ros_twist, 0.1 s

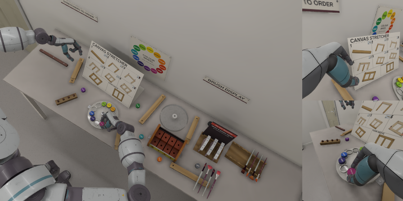R 527 15 37, -47 33 -82, 56 83 1, 15, tips 22 32 154, 23 80 155, 9 55 84. L 652 459 222, 5 -59 -81, -100 -9 0, 31, tips 21 -23 154, 22 -93 155, 9 -54 93. Base. Camera 271 -526 1682, 35 25 -90, 74 -66 10

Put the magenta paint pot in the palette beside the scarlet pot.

right_twist: {linear: {x: 0.001, y: 0.005, z: 0.004}, angular: {x: 0.05, y: 0.00, z: 0.53}}
right_gripper: {position: 0.000}
right_thumb: {thumb_x: 0.000, thumb_y: 0.000, thumb_z: 0.000}
right_index: {index_x: 0.000, index_y: 0.000, index_z: 0.000}
right_middle: {middle_x: 0.000, middle_y: 0.000, middle_z: 0.000}
left_twist: {linear: {x: 0.000, y: 0.000, z: 0.000}, angular: {x: 0.00, y: 0.00, z: 0.00}}
left_gripper: {position: 0.030}
left_thumb: {thumb_x: 0.000, thumb_y: 0.000, thumb_z: 0.000}
left_index: {index_x: 0.000, index_y: 0.000, index_z: 0.000}
left_middle: {middle_x: 0.000, middle_y: 0.000, middle_z: 0.000}
cmd_vel: {linear: {x: 0.000, y: 0.000}, angular: {z: 0.00}}
